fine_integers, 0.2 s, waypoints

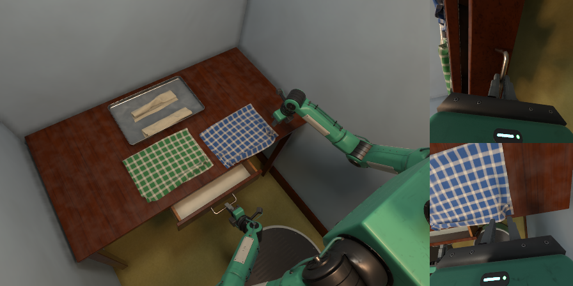R 615 -230 929, 13 0 -99, -1 -100 0, 26. L 446 161 716, 82 -2 -57, -57 0 -82, 10. Base. Camera 248 516 1996, 36 -34 -87, -57 -82 9
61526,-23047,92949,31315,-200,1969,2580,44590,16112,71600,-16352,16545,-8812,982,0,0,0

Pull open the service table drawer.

61469,-23049,92977,31318,-201,1980,2580,42668,16120,71719,-16342,16580,-8787,0,-2,1,0
